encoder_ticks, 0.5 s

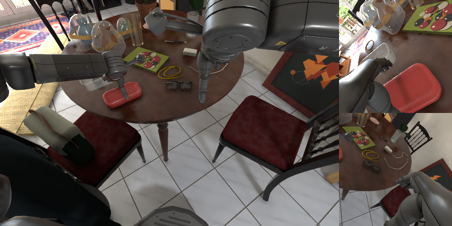R joints 112 19 -85 113 -108 96 -88, 432 6 1045, 0 0 -100, 100 0 0, 96, tips 15 -12 123, 21 106 124, 4 106 125, -13 107 122, -28 104 102. L joints 95 48 -112 88 51 -70 100, 580 355 804, 0 0 -100, -71 -71 0, 96, tips 15 26 115, 21 -119 117, 4 -118 119, -12 -119 115, -28 -112 96. Torso joints 246. Camera 110 19 1326, 58 14 -80, 22 -98 -2
3324,2267,1081,3337,823,3137,1051,96,15,-12,123,21,106,124,4,106,125,-13,107,122,-28,104,102,3124,2595,774,3051,2625,1255,3185,96,15,26,115,21,-119,117,4,-118,119,-12,-119,115,-28,-112,96,246

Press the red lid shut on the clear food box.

3322,2267,1080,3338,822,3136,1052,96,15,-12,123,21,106,124,4,106,125,-13,107,122,-28,104,102,3082,2580,770,3024,2599,1284,3208,96,15,24,116,21,-111,120,4,-112,122,-12,-114,118,-28,-111,98,247
